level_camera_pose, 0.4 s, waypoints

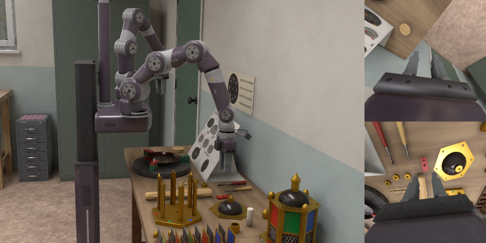R 189 516 1489, 1 100 0, 30 -1 -96, 34. L -111 312 2205, 6 100 7, -66 -1 75, 34. Base. Camera 1470, 1 22 98, 100 -3 0
R547629622501600500530499404034 L472578801506600507434499575034 B500500500

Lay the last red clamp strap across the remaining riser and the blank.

R547659623 L472578801507600507434499575034
